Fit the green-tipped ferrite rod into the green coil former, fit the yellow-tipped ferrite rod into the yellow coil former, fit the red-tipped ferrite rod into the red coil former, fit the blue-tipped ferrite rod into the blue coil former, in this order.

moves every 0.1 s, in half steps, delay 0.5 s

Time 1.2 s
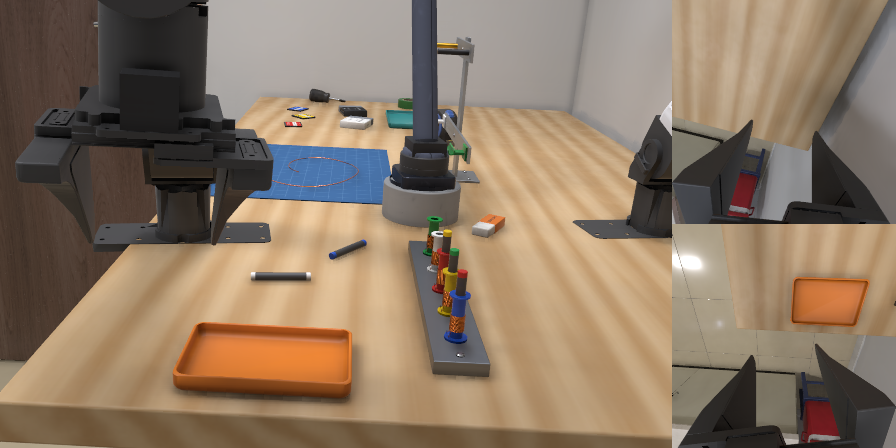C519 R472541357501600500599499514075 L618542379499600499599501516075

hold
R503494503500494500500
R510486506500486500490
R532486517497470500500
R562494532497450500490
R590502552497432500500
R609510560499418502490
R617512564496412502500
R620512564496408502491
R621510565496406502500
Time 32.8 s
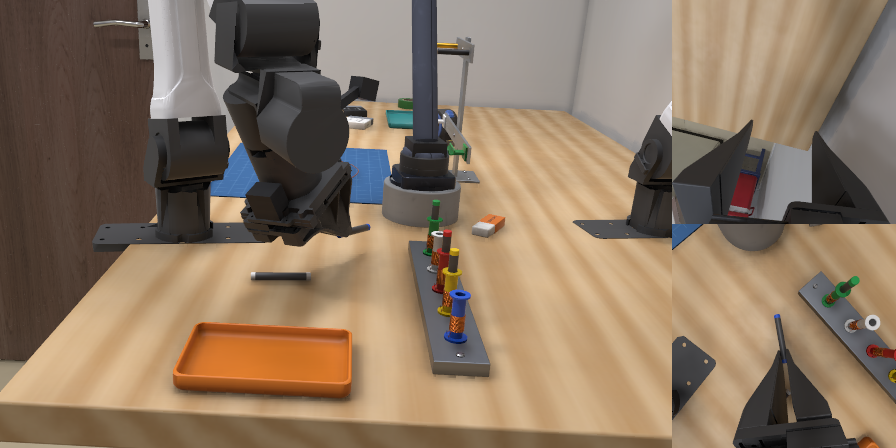C519 R507558422539587529581482444007 L618542379499600499599501516075

R544458390397444493500
R549452389397442491500
R553448390396442489500
R554446391396442489500
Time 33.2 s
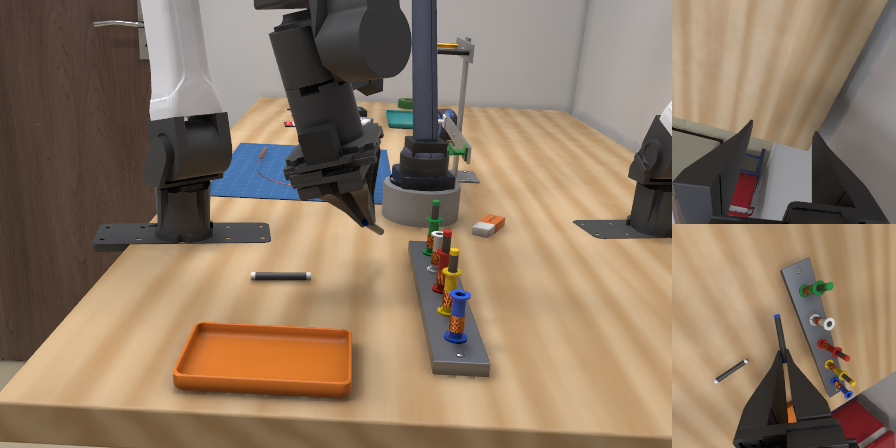C519 R513553412538593501590464477007 L618542379499600499599501516075

R555444397396444489500
R552444403401446489500
R549444410408450487500
R541452422420458489500
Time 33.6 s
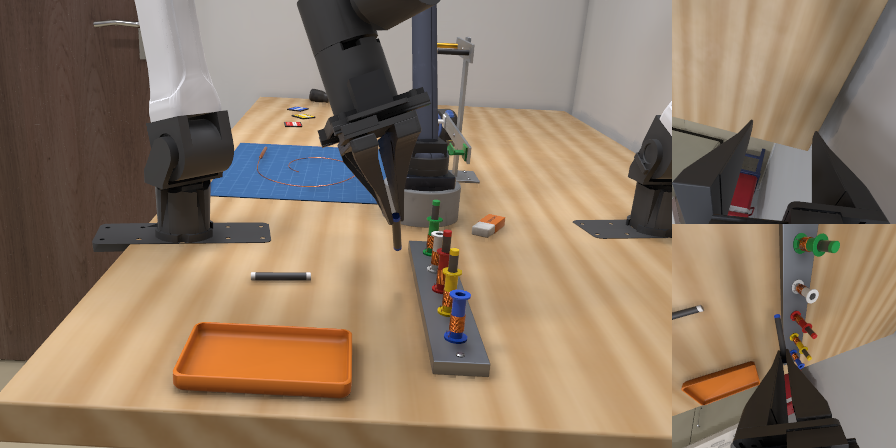C519 R518548400544585472590460518007 L618542379499600499599501516075

R534464437434466491500
R526480454453474494500
R519494469
R516498482
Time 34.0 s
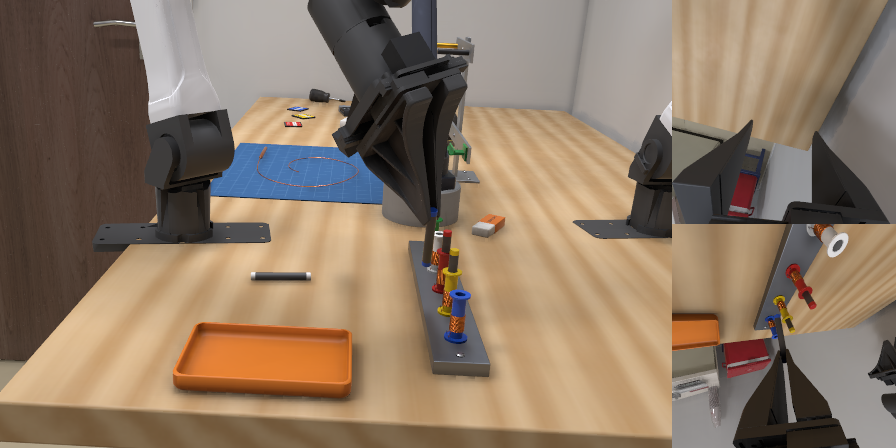C519 R524543388557567452579473555007 L618542379499600499599501516075

hold
hold
hold
R505498497
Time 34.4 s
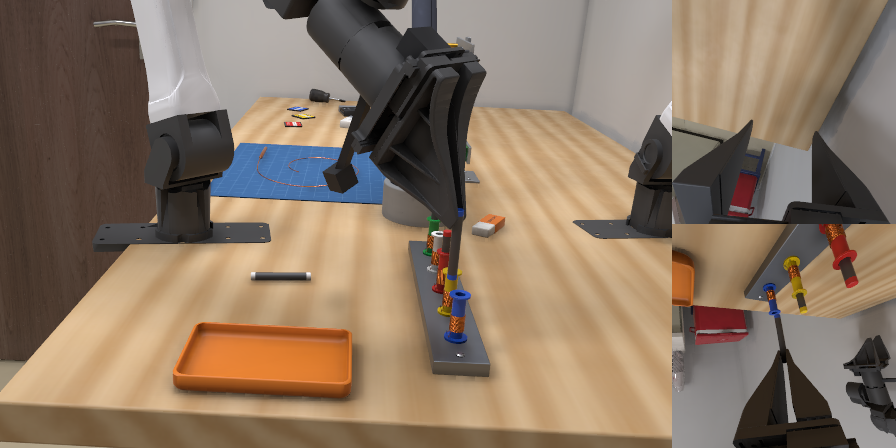C519 R527541380565552445569489571007 L618542379499600499599501516075

R503502497496498499500
R503508497
R503510497497498500500
R504508495
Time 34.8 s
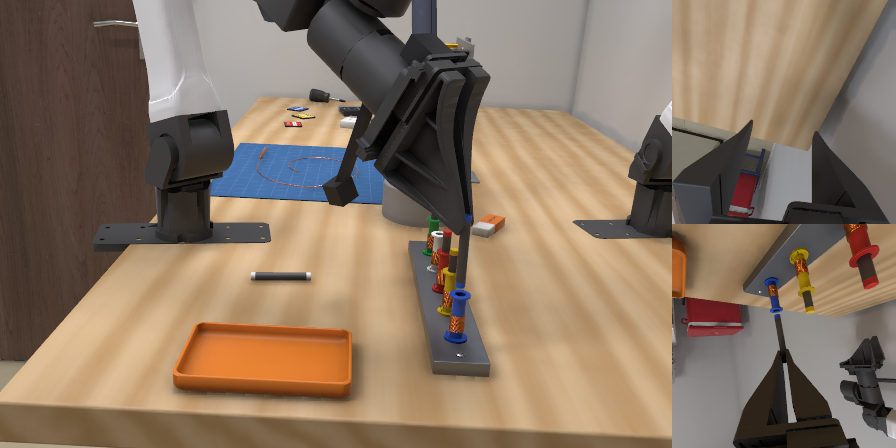C519 R528541379567549444567492574007 L618542379499600499599501516075

R504506495
R501504498
R496508502
R492514506
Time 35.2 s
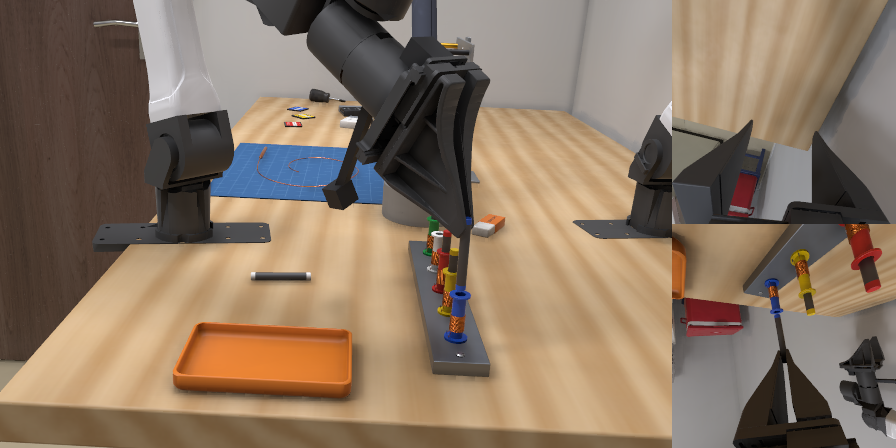C519 R528542379567549444567492574007 L618542379499600499599501516075

R489520509
R489522509
hold
R491520508503500508500
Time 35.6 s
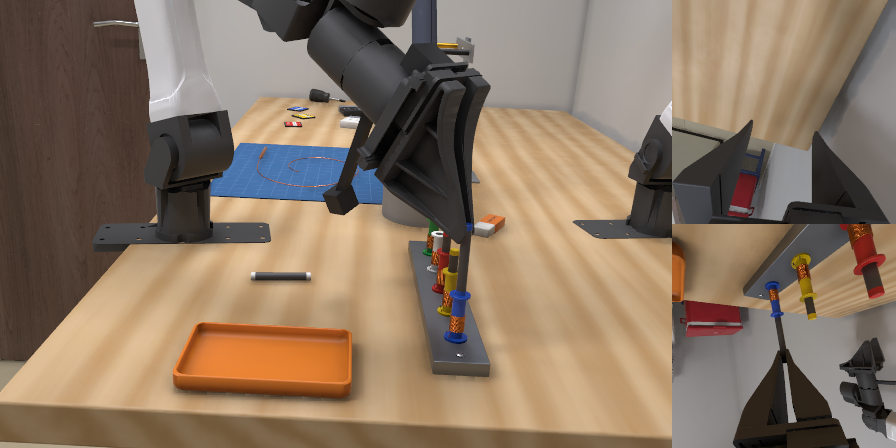C519 R528543378567548444567492574007 L618542379499600499599501516075

hold
hold
R487524509508500509500
R482526511
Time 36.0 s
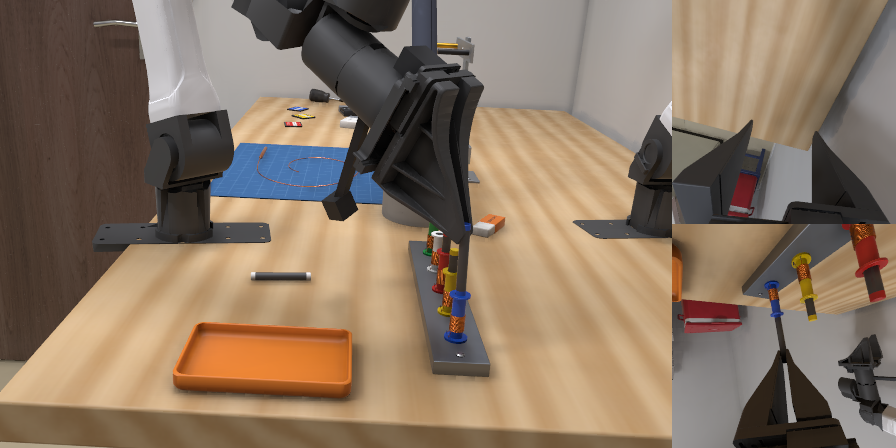C519 R528543379569545443567492574007 L618542379499600499599501516075

R483526514
hold
R484530515506500508500
R484532513
R484534513
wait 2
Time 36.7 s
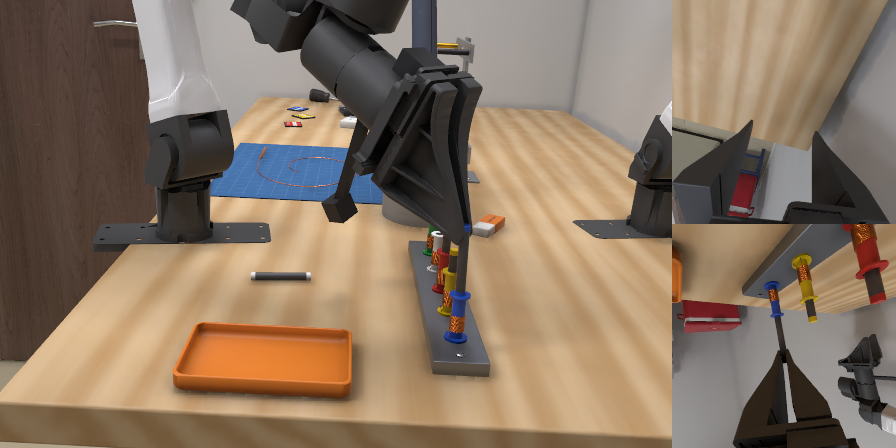C519 R528543379569544443567492574007 L618542379499600499599501516075

hold
R492518506508500509500
R497510500506500508500
R501516498505500507500
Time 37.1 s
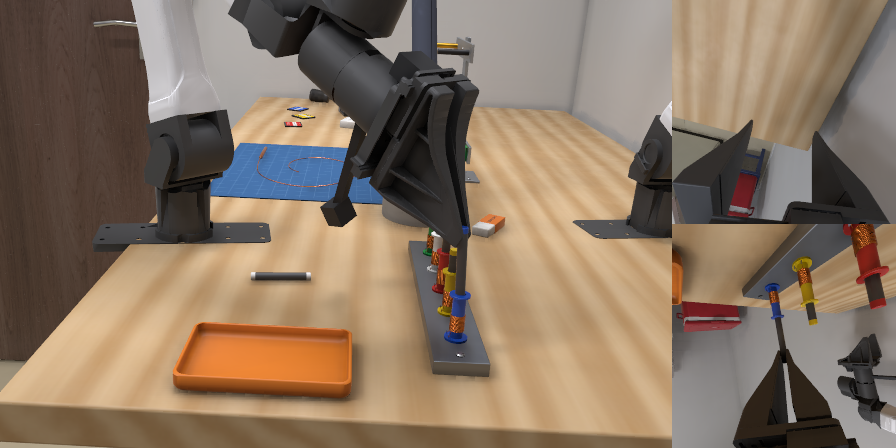C519 R528544379569543442567492574007 L618542379499600499599501516075

R500526500
R499540502
R497548500502500504500
R497548500
R498542499503500505517
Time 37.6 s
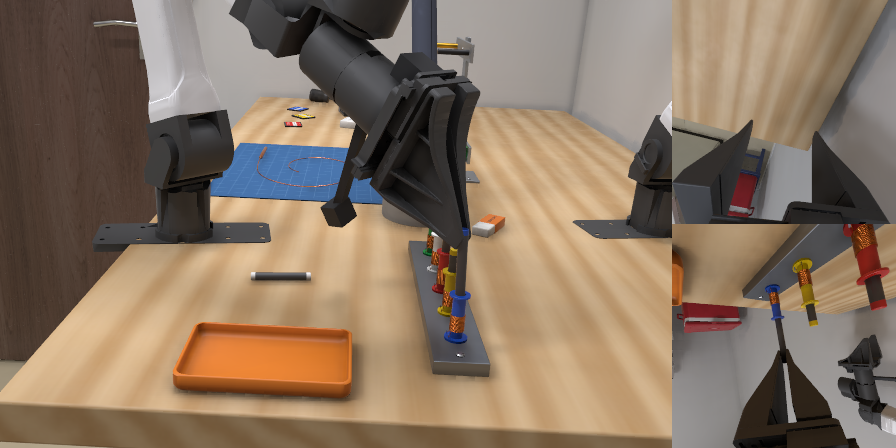C519 R528544379569544443567492574007 L618542379499600499599501516075

hold
hold
hold
hold
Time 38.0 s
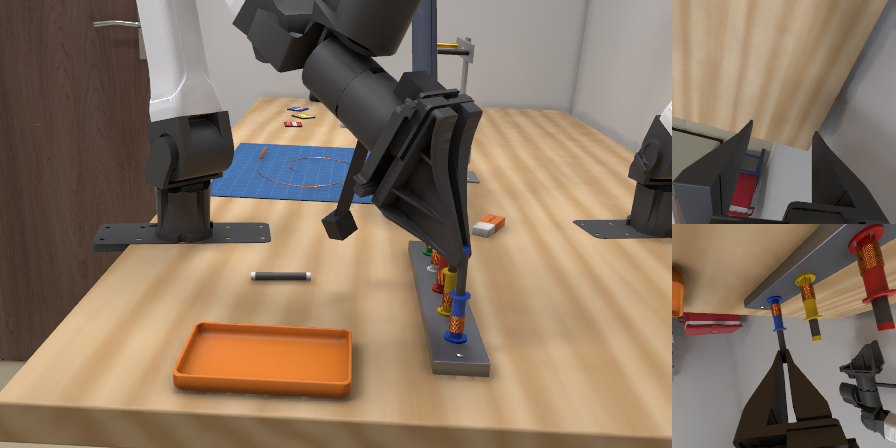C519 R528549379569546443567492574007 L618542379499600499599501516075

hold
R492500506503500505500
R485492514508500509512
R477460517
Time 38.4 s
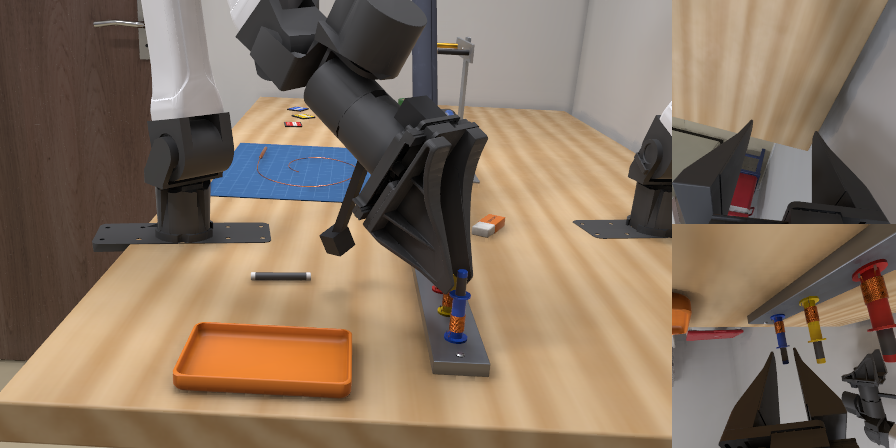C519 R528553379568548444567492574024 L618542379499600499599501516075

R472432521506500508514
R466418527503500505500
R463424534502498504503
R463448534
R470468529505498507500
R479488521
hold
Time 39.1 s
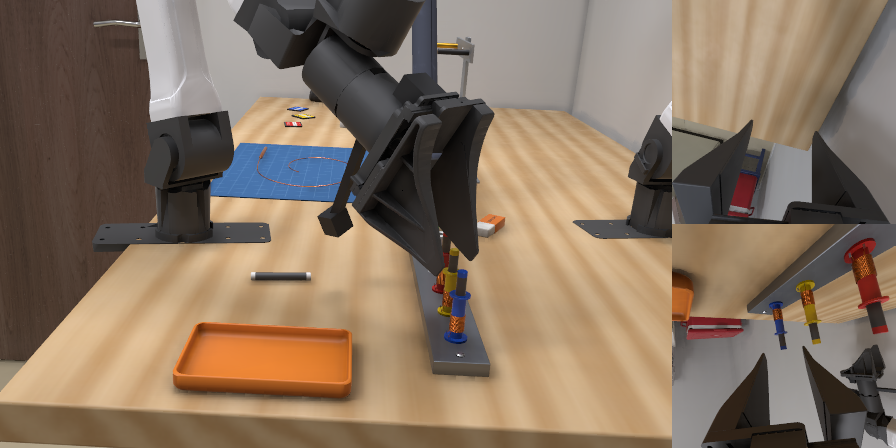C519 R527544379568547444567492574047 L618542379499600499599501516075

hold
hold
R496504505
hold
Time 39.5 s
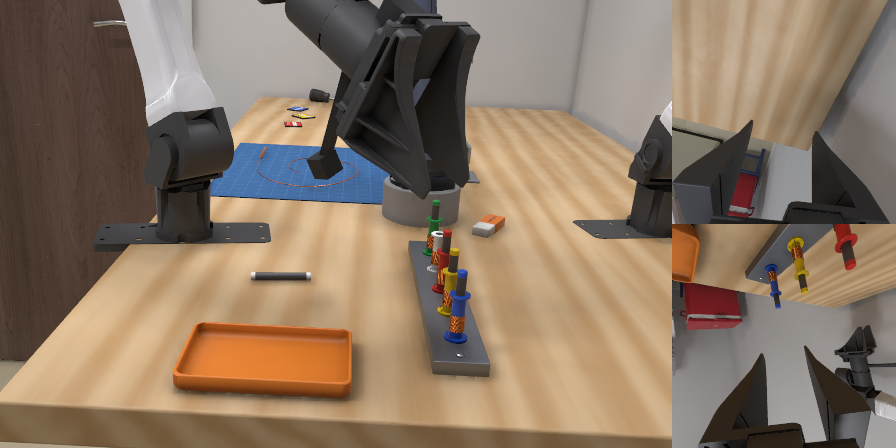C519 R523533383568545443567492574050 L618542379499600499599501516075

hold
hold
hold
hold
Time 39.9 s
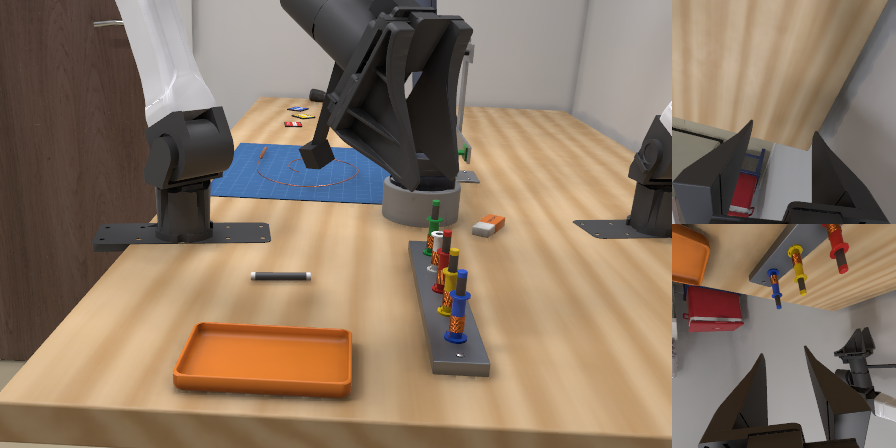C519 R522533384568548444567492574050 L618542379499600499599501516075

hold
hold
hold
hold
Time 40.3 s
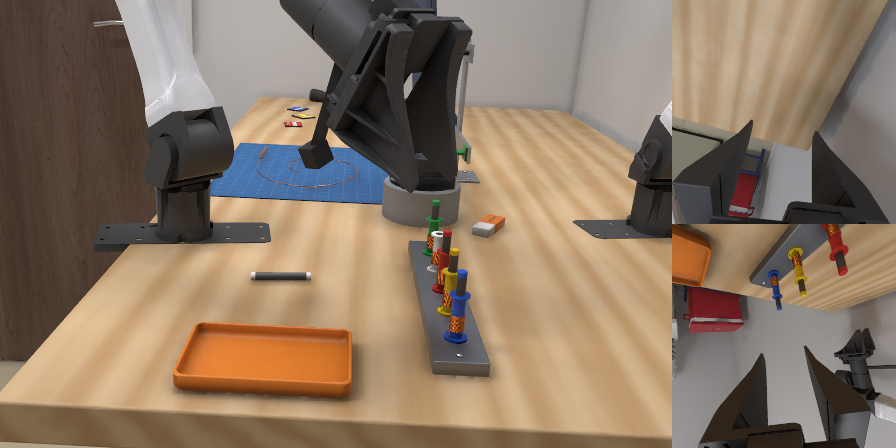C519 R522533384568548444567492574050 L618542379499600499599501516075

hold
hold
hold
hold
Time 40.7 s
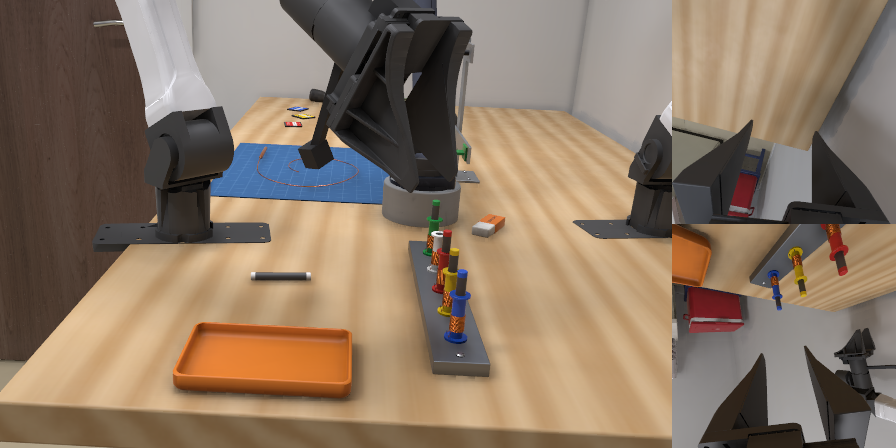C519 R522533384568548444567492574050 L618542379499600499599501516075

done
